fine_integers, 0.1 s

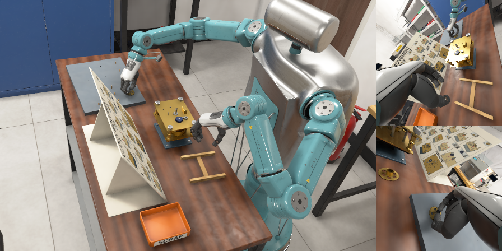R 571 -326 871, 5 5 -100, 71 70 7, 0, tips 17 35 106, 19 56 108, 6 44 66. L 415 144 1031, 0 0 -100, -76 65 1, 36, tips 15 -21 124, 24 -72 125, 6 -72 125. Base. Camera 839 916 1892, -30 -67 -68, -94 30 12
57062,-32607,87148,11986,28751,1029,0,1743,3469,10587,1861,5578,10768,643,4357,6633,41481,14360,103112,13090,-28537,-73,3591,1472,-2104,12416,2402,-7207,12514,617,-7183,12494,0,0,0

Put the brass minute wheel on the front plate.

57060,-32605,88165,11980,28747,1028,0,1744,3671,10481,1861,5383,10664,643,4406,6634,41476,14362,103115,13090,-28538,-72,3658,1480,-2090,12417,2404,-7192,12516,614,-7188,12490,-5,1,1
